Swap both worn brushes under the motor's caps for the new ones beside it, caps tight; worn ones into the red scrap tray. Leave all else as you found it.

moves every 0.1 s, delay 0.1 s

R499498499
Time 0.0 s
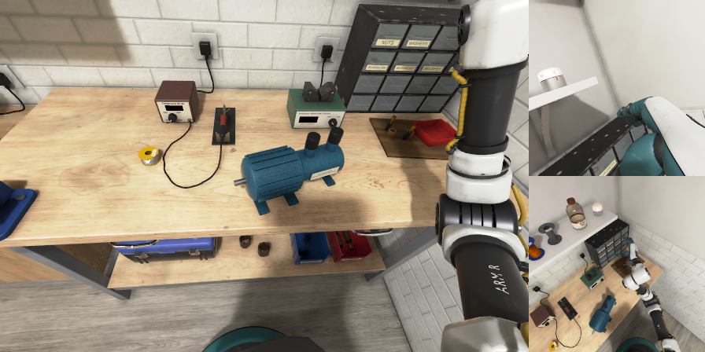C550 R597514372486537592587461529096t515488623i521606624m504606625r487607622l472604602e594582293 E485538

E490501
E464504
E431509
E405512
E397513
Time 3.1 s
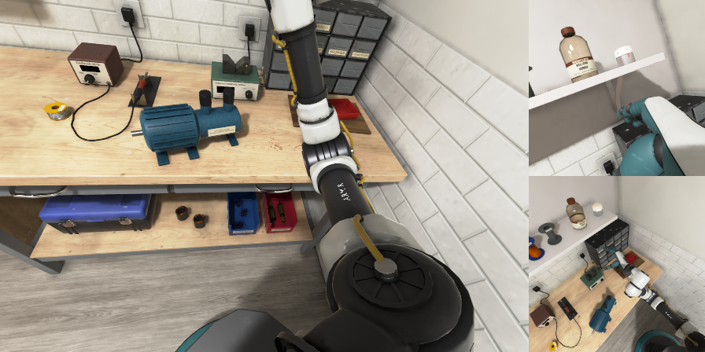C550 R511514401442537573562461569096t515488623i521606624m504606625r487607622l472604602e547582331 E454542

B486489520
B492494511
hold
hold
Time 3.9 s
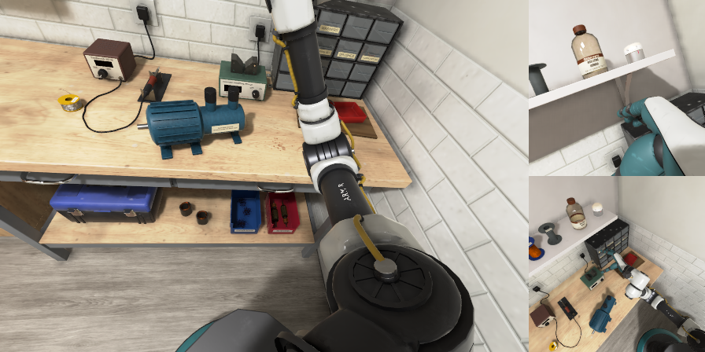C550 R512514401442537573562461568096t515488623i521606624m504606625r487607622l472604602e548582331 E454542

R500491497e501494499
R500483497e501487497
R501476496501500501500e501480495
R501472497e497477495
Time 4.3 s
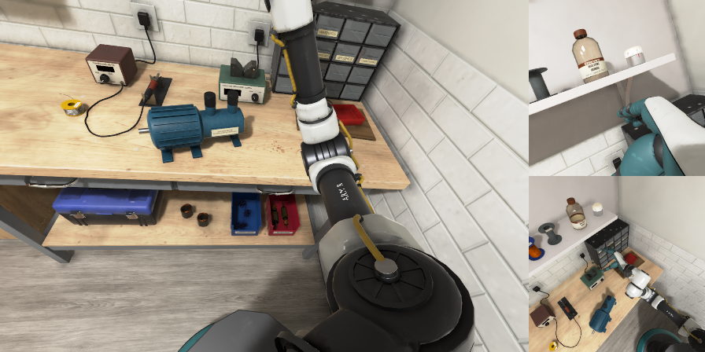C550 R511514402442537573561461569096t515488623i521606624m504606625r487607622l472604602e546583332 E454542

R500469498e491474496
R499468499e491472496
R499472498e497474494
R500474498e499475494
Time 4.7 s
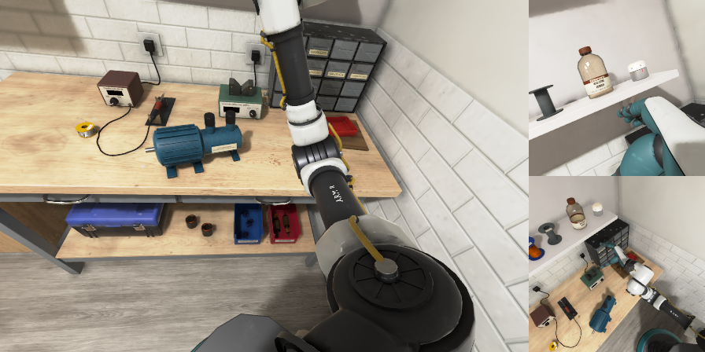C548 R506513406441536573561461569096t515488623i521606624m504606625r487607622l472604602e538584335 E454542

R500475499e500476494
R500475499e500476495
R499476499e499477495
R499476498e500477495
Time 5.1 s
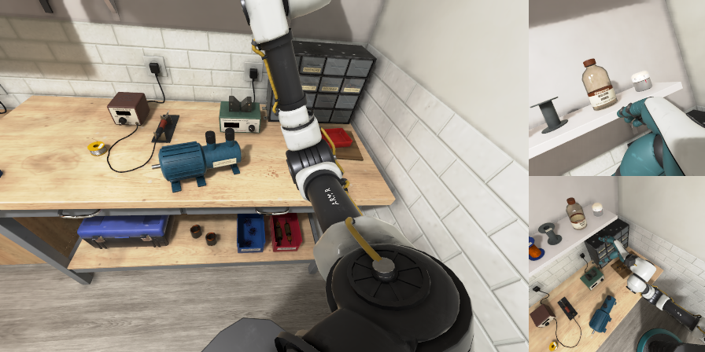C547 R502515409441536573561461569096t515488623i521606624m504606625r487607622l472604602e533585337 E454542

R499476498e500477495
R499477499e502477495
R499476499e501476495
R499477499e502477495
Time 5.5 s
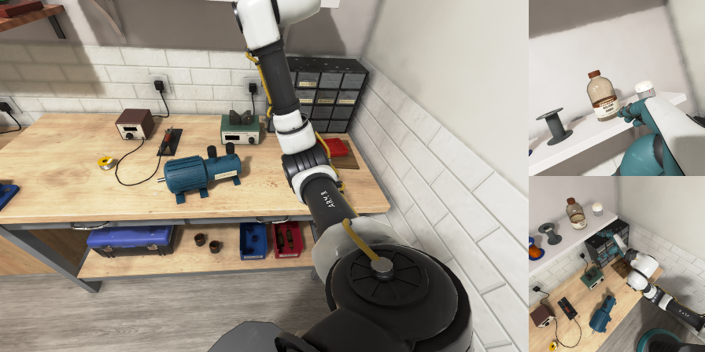C545 R498517412441536572561461569096t515488623i521606624m504606625r487607622l472604602e528586338 E454542

R499476498e501476496
R499477499e501477496
R499477499500500499500e501477497
R499478499e502477497
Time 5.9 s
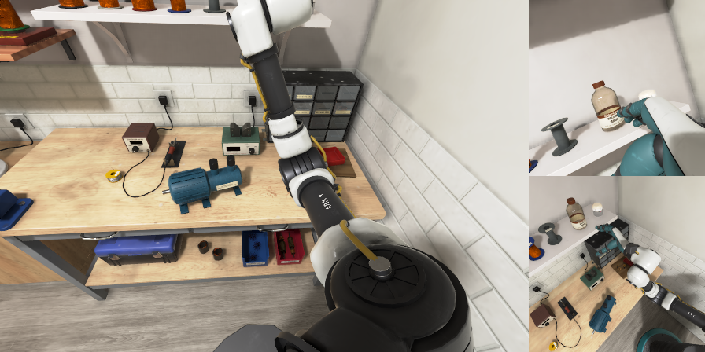C544 R495518415441536572561461569096t515488623i521606624m504606625r487607622l472604602e525587339 E454542

R499481498e506480496
R499487499e508485496
hold
hold
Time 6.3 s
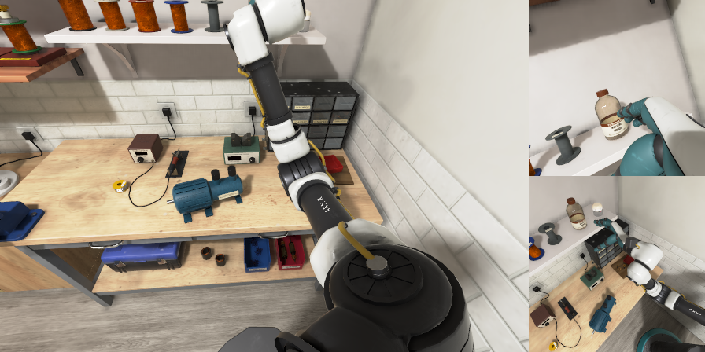C543 R493521417441537572561461569096t515488623i521606624m504606625r487607622l472604602e524588339 E454542

hold
hold
R500496497500500500500
R500496497
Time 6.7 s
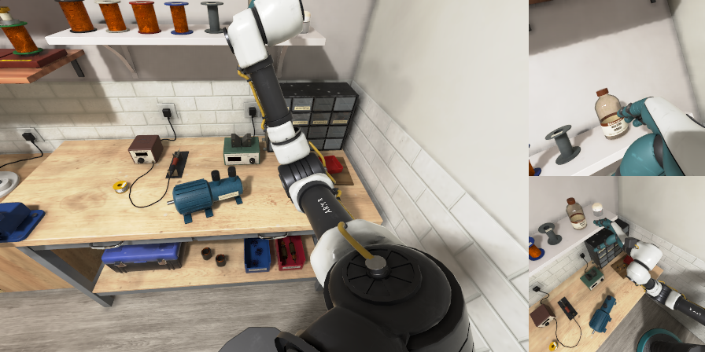C543 R493521417441537572561461569096t515488623i521606624m504606625r487607622l472604602e524588339 E454542

hold
Ri501500500r500492501l500499501
Ri502500500m501500500r500462496l502480507
Rm502500500r502438471l505448498
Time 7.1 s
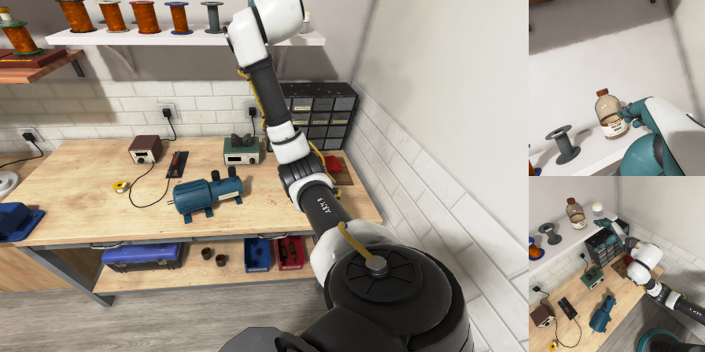C543 R493521417441537572561461569096t515488623i522605624m504606625r487600622l472603603e524588339 E454542

Ri502500500m502500500r503449450l507439471
Rr503477453l505462452
Rl502489465
Rr500500492l500501484
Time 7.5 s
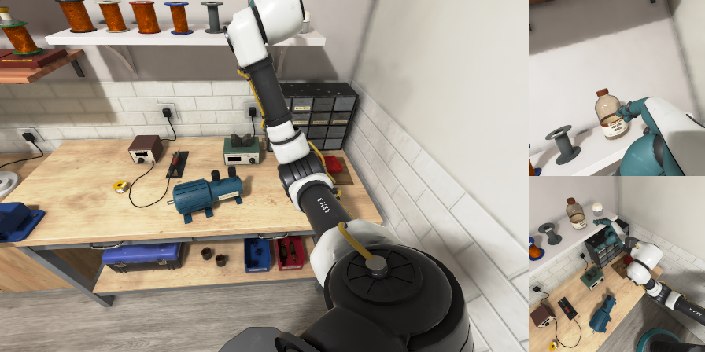C543 R493521417441537572561461569096t515488623i524605624m506606625r490540571l479538568e524587339 E454542

hold
R499500497499500499500t500511501i500485501m500488500r500500499l500500497
R497505495497500496500t500512501
R494512493495500493500t500514501i500488500m500488500
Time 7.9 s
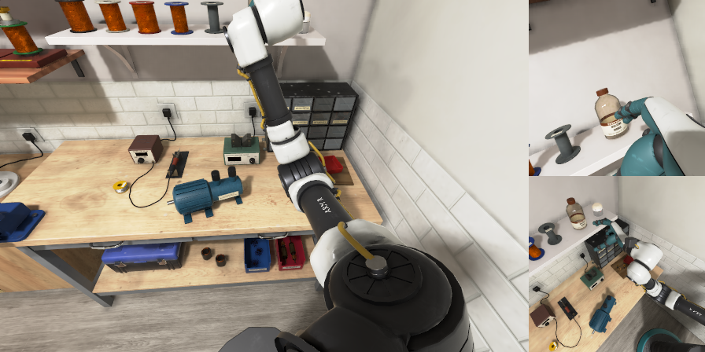C543 R493521417442538572560461570088t515494624i524595626m506599625r490540567l478539560e524587339 E454542

R491518491492500489500t500512500i500489500m500488500
R489523489491501487500t500512500i500488500m500488500
R488525488490501486500t500512500i500489500m500488500
R488526488490501486500t500511500m500488500
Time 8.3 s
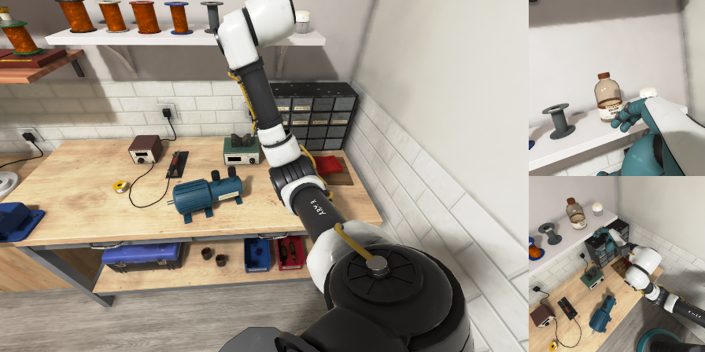C543 R490530414448552568555460573057t515510624i524580626m506584625r490540566l478539560e519589338 E454542

R488526489489500486500t500510500i500495500m500495500
R488526489489500485500t500502500i500495500m500495500
R488526489489501485500t500503500m500496500
R488527489490501485500t500503499m500497499r500500499
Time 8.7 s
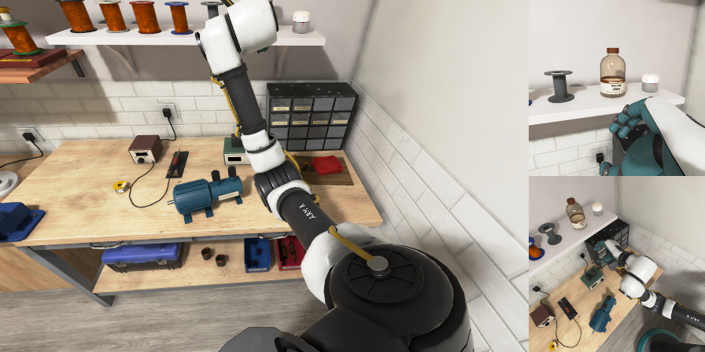C543 R486541410460570559548461579040t515519625i524573626m506575625r490540566l478539560e511591335 E454542

R488527489490501486500t501513497i499494498m500494498r500500497l501501498
R488527489490500486500t500501500i499500500m501500500r499500500l501500500
R488527489489500486500i500502500m500501501r500500501l500500501
R487527490489500485500
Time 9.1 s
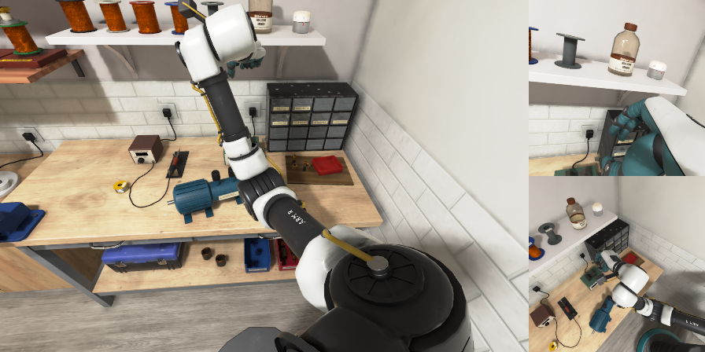C543 R482553406475583549541463583030t515525624i523570625m507571625r490540565l479539559e502593331 E454542

R487527490490501486500
R487527489490501486500t500499500
R488528489490501486500
R488528490489500485500
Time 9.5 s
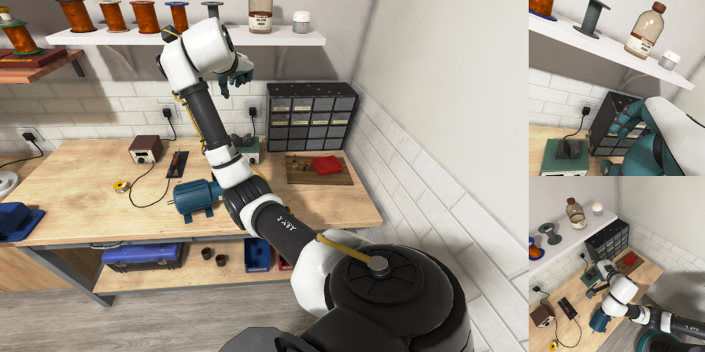C543 R478564402492592537536468588035t515522624i524572625m506572625r490540566l478539560e494595327 E454542

R488528490489500485500
R487528490490500485500
R487528489490501486500
R487529489490501486500
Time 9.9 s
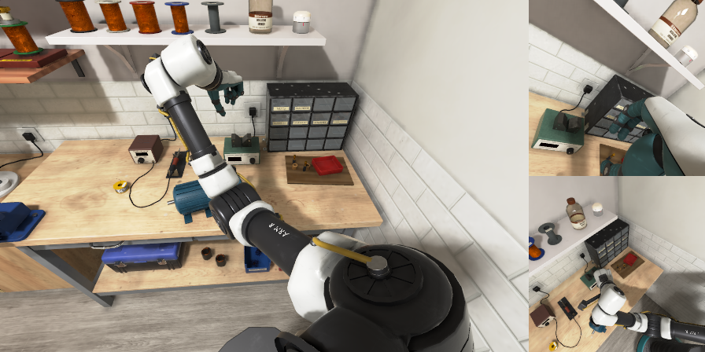C543 R474576399511596524530474592036t515522624i524572625m506572625r490540566l478539560e488596322 E454542

R488528489490501486500
R488529490490500486500
R488529490489501486500
R487529490489501486500
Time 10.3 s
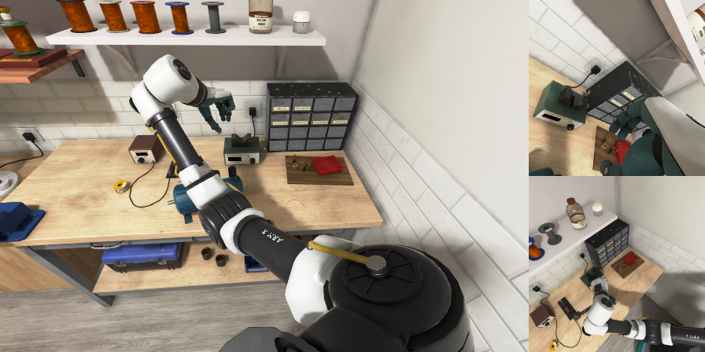C543 R470587395528595511527481594036t515522624i524572625m506572625r490540566l478539560e484598317 E454542

R487529490490501486500
R487529489490500486500
R488530489490500486500
R488528490490500486500
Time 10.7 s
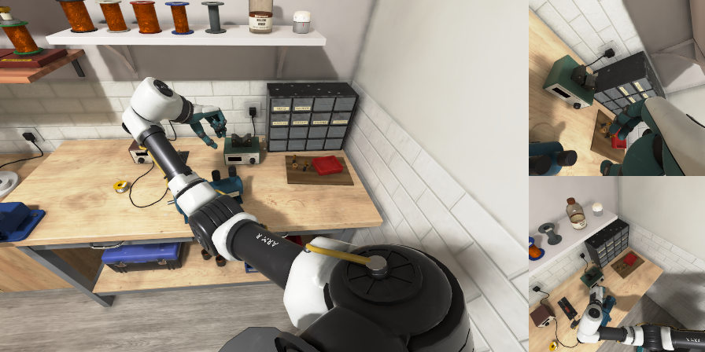C543 R466599391546589498525489596036t515522624i524572625m506572625r490540566l478539560e480597314 E454542

R489528490490500487500
R490525491491500488500
R492521492493501490500
R494517494495501492500
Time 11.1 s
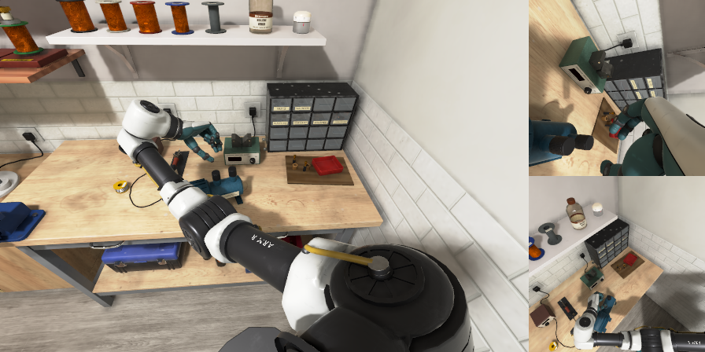C543 R463609387560579487524497597036t515522624i524572625m506572625r490540566l478539560e476596312 E454542

R497513496497500495500
R499510497
hold
hold
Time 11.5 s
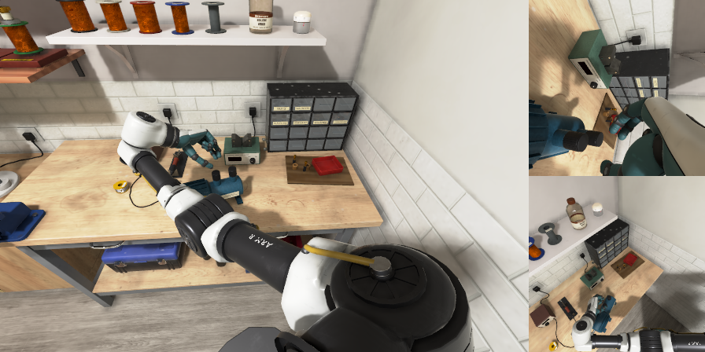C543 R462614386565574484525500597036t515522624i524572625m506572625r490540566l478539560e475594311 E454542

R500498499
hold
R500500499
R500508499
R500518498
R500525498
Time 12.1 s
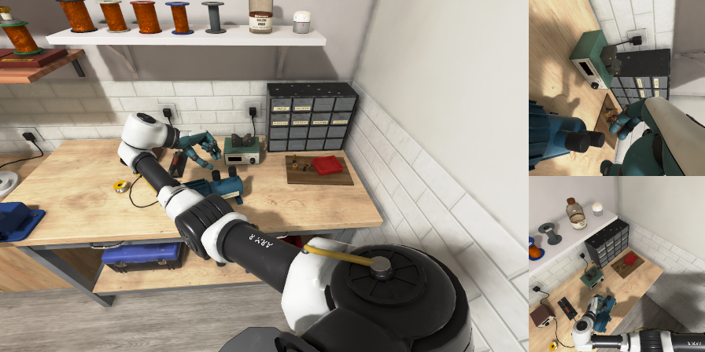C543 R462616387565574484524499597036t515522624i524572625m506572625r490540566l478539560e475594311 E454542

R500526497
R500524498
R500519498
R500510498500500500500
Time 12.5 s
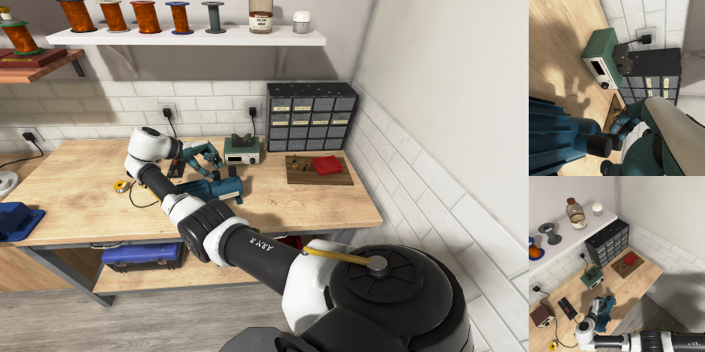C543 R462626386565574484524500597036t515522624i524572625m506572625r490540566l478539560e476597310 E454542

hold
R500499498
hold
hold
Rt500505500i500496500m500495500
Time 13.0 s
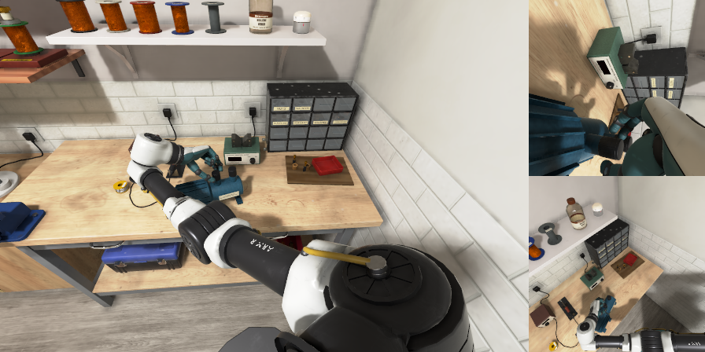C543 R462629386565574484525500597036t515522624i524572625m506572625r490540566l478539560e476598310 E454542

R501499499
Ri500496500m500495500
Rt500504500i500496500m500495500
Rt500499500i500496500m500495500
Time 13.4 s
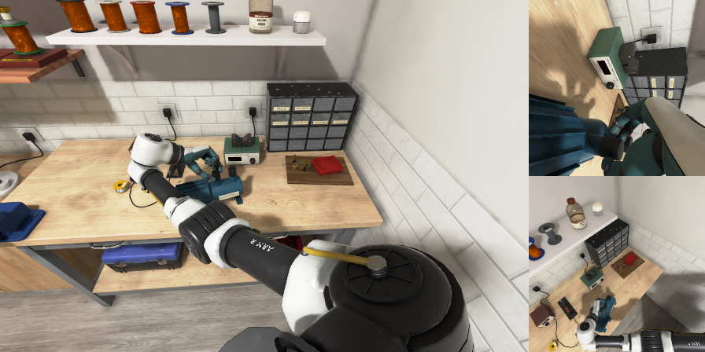C543 R462629386565574484524500597027t515526624i524568625m506566625r490540566l478539560e476598310 E454542

Ri500496500m500495500
Ri500496500m500500499
Ri500496500
Rt501517496i499494498m500491497r500500499l500500499
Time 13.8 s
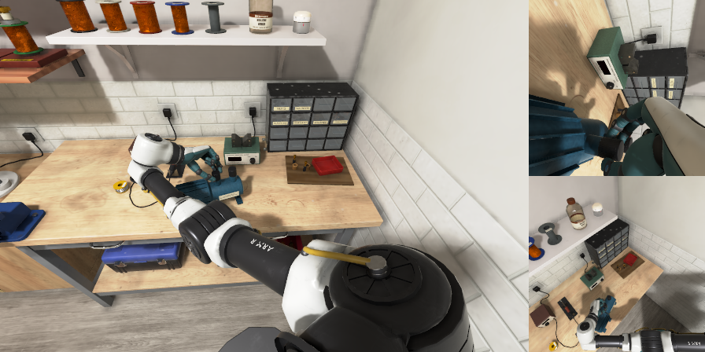C543 R462629386565574484525500597025t515524624i524564625m506564625r490540566l478539560e476598310 E454542

Rt503531490i498488496m499484494r500500497l501500497
Rt503528490
R500498498t503531488i498486495m499484493r500500497l501501497
Rt503530488i498485494r500500497
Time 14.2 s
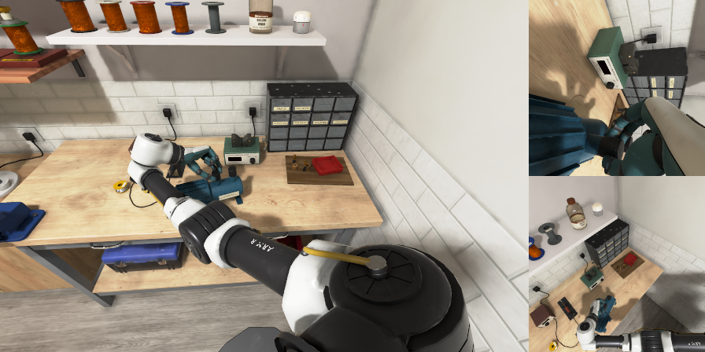C543 R462629386565574484525500597020t515528624i524563625m505563625r490540563l479539557e476598310 E454542

R500498498500499500500r500500497l500500498
R500498498500494500500m501484492r500500497l500500498
R500498497500488500500
R500499496500484500500t502529488r500501497l500501498
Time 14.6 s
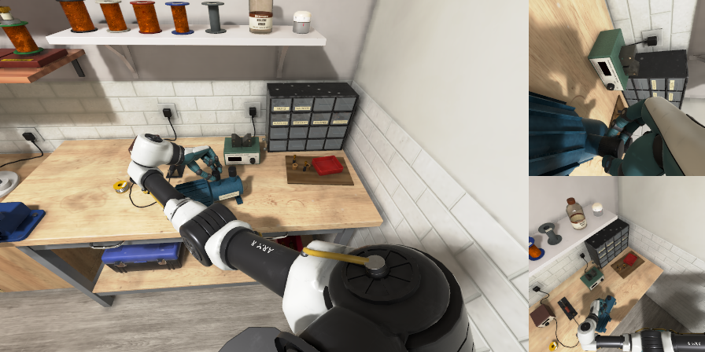C543 R462629386566574486521500598020t516528624i524563625m506562625r491540560l479540554e477599309 E454542

R499499496500483500500t502533486i497483494m499482491l500501498
R499499496500483500500t503537483i496480492m499480489l500501498
R500499496500483500500t503540480i496478491m498478488r499501498
R499499496500483500500l500501499
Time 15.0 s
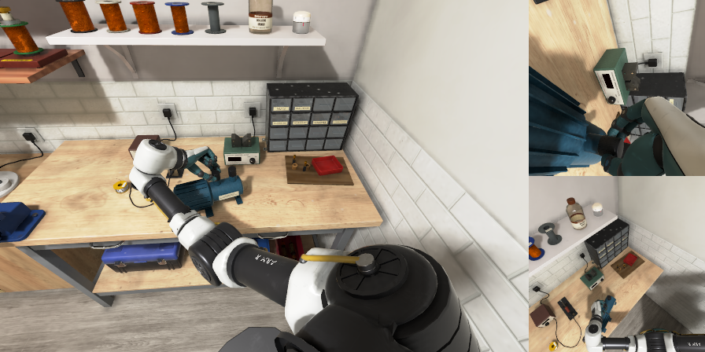C543 R462629386567574500499500600020t518529624i523564625m510563625r491541557l478541552e480608304 E454542

R498500495500483500500r499501499
R498500495500482500500t500540480r500502499
R498500495500482500500
R499500495500482500500
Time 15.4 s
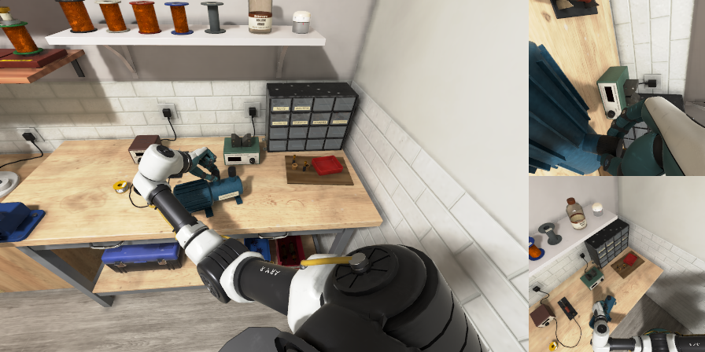C543 R462629386565574515478500598020t518529624i524564625m511563625r490543556l478542551e484615299 E454542

R499500495500482500500
R499499495500483500500
R500499495500483500500i497479491m494476487
R500499495499483500500
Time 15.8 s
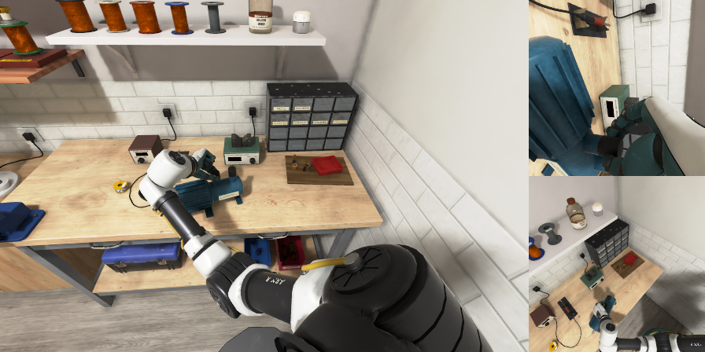C543 R462629386560574529457499590020t516529624i524564625m510563626r490543556l478542551e489621294 E454542

R500499495499484500500
R500499496499489500500
hold
R500499497t504540480i495481492
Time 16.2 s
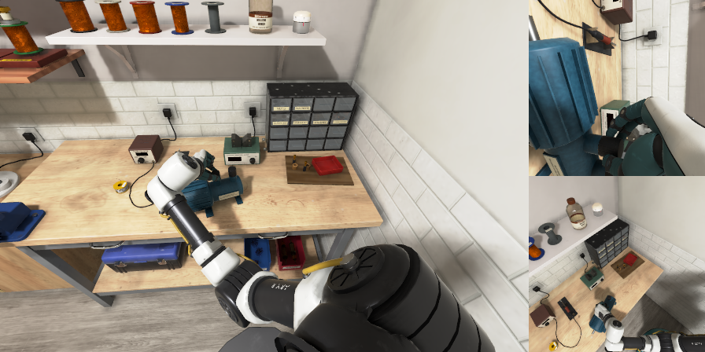C543 R462629385554574539442499581019t516529624i526563625m508563626r490543556l478542551e493625291 E454542

hold
hold
R500498498500500500500
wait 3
Rt502525491i498487496m498485493
Rt500505499i500498499m500497499
Rt500498500i500502500m500502500
Rt500497500i500503500m501503500
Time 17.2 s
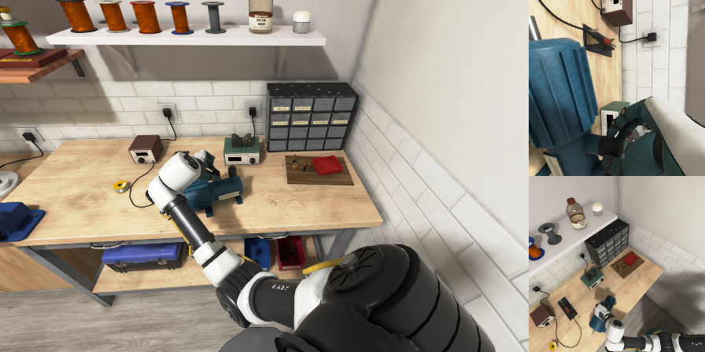C543 R462629385554574540441499581022t516528624i525565625m507564626r490543556l478542551e494625291 E454542

Rt500493500i500507500m500508499r500499501l500499501
Rt499493500i499509500m499509499r500499502l500500503
Rt499496500i499505500m499505499r500498506l500499504
Ri499500500m499501500r500499504l501497504
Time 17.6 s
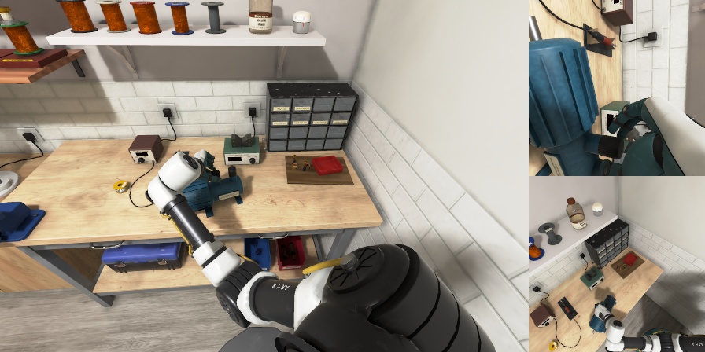C543 R462629385554574540441499581037t515521624i524573625m507573625r490542557l478542553e494625291 E454542

Rr500499506l501498504
Rm500499500r500499505l501499504
R500498499l500500502
Rr500500502l500500502
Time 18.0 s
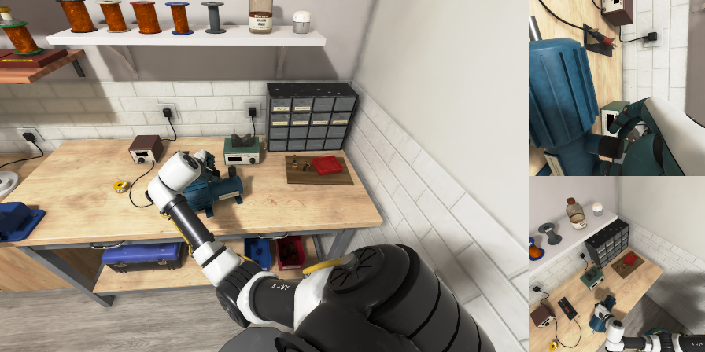C543 R462629386554574540441499581037t515521624i524572625m507573625r490540565l479539558e493625291 E454542

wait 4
R500496498
hold
hold
R500498498
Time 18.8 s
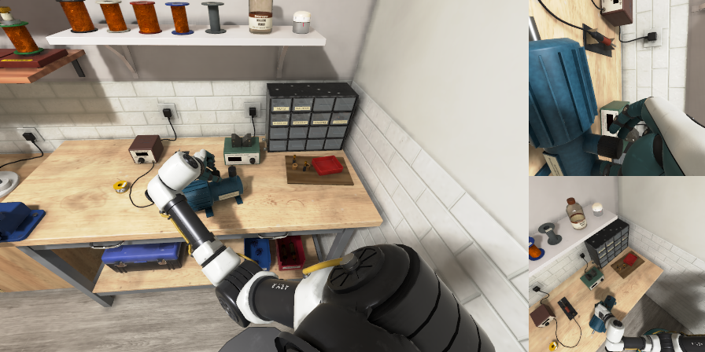C543 R462629386554574540441499581037t515521624i524572625m507573625r490540566l478539560e493625291 E454542

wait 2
R500498498498500502500
R501497498495500507500
R502496499492500510500
R503495500491500512500
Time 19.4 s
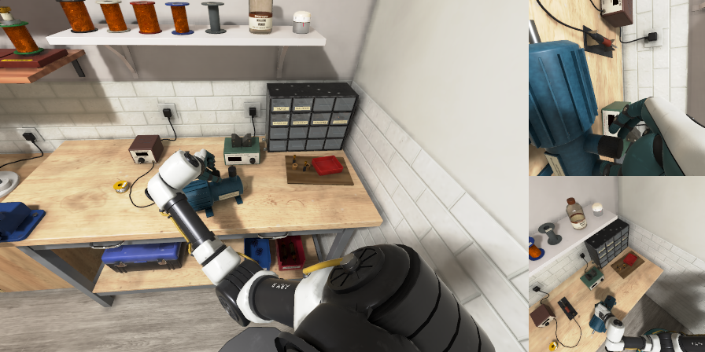C543 R462629385551577537441500581037t515521624i524572625m507573625r490540566l478539560e494625292 E454542

R503495501491500512500
R503494501491500513500
R505496503493500510500
R509497507
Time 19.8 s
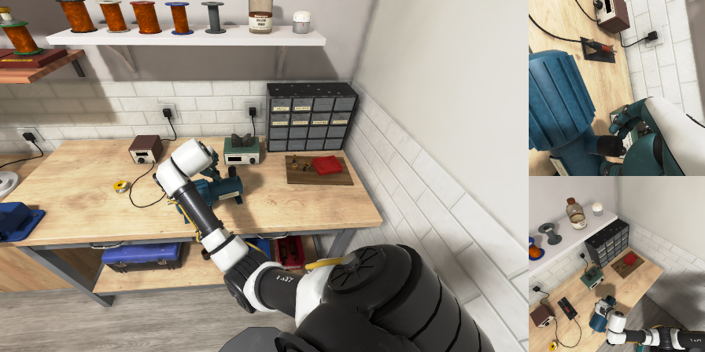C543 R462628385538588528441500581037t515521624i524572625m507573625r490540566l478539560e498624298 E454542

R514498506
R517498500
R503498487
R479498474
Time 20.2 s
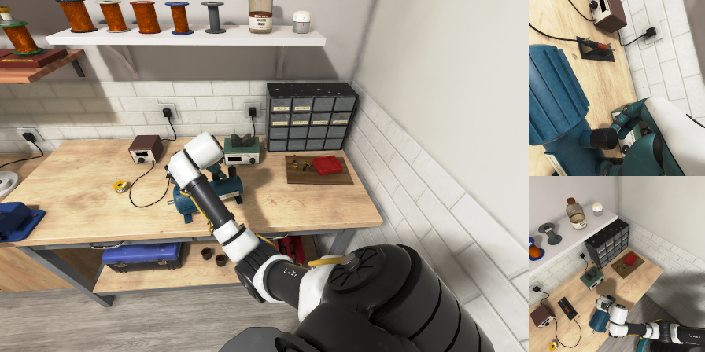C543 R467628387534591525441500581037t515521624i524572625m507573625r490540566l478539560e503624302 E454542

R466498479
R470499496
R494498515m500495499
R518498526
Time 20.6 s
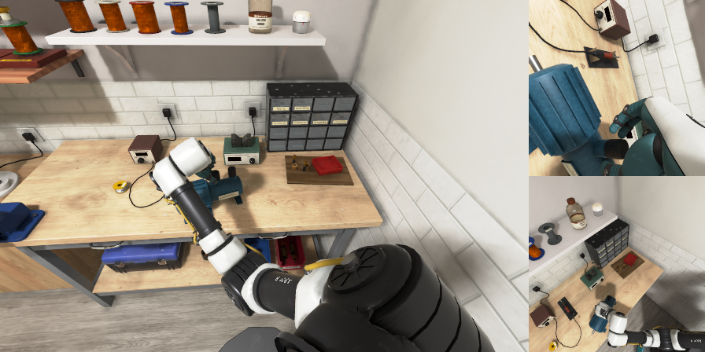C543 R458628382534591525441500581037t515521624i524573625m507573625r490540566l478539560e495624296 E454542

R532498518m500499500
R530498501t500501500m500501500
R508498482m500501500
R478498469
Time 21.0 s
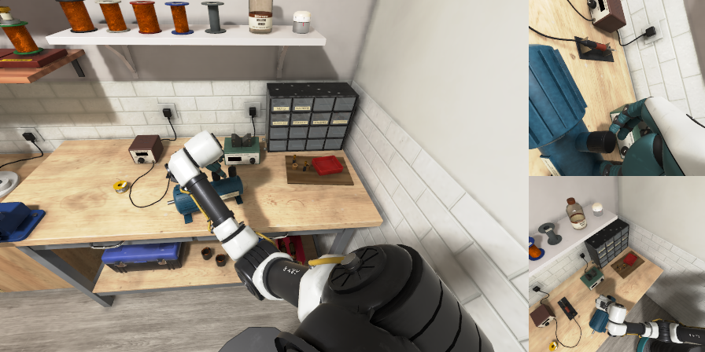C543 R467628388534591525441500581037t515521624i524572625m506572625r490540566l478539560e503624302 E454542

R464498476
R470499496
R495498516m500495499
R519498527m500499500
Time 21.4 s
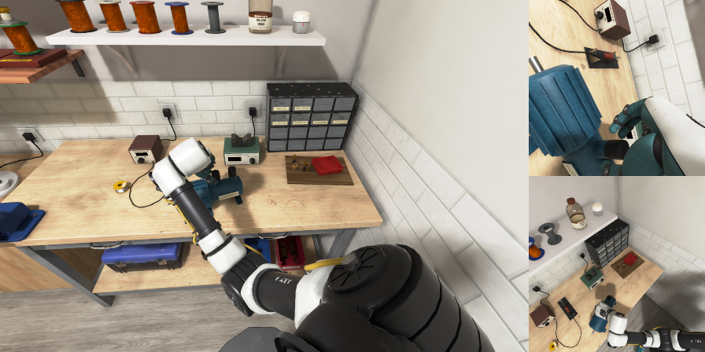C543 R458628382534591525441500581037t515521624i524572625m506574625r490540566l478539560e495624296 E454542

R532499518
R530498501
R507498482
R478497469
